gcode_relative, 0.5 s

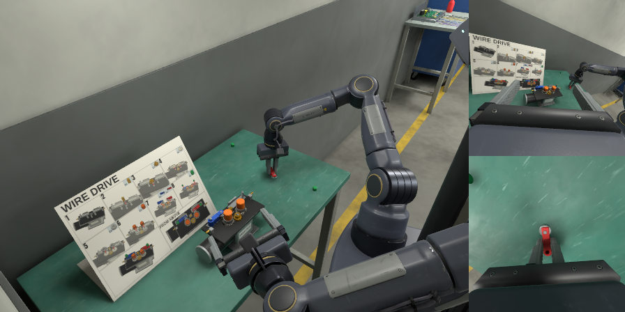R 464 -338 848, 0 0 -100, 80 61 0, 15. L 371 234 1144, 65 -73 -22, -68 -69 26, 110. Base. Camera 196 664 1664, 32 -75 -59, -93 -38 -2

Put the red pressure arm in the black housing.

T1 G91 G1 X8.9 Y73.6 Z54.9 A0.0 B0.1 C-15.1 S7.1
